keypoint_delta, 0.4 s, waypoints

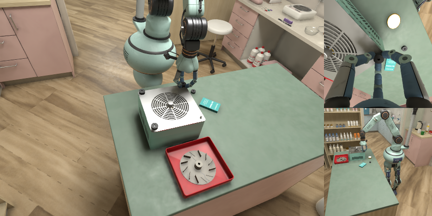R 133 554 658, 0 100 0, 80 0 61, 19, tips 0 -16 146, 17 9 146, -15 9 146. Base. Camera 1560, 5 74 67, 100 -7 0

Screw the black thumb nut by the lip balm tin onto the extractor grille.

R499501502506500531491500471t500512494i484491491m515491492 B500500500
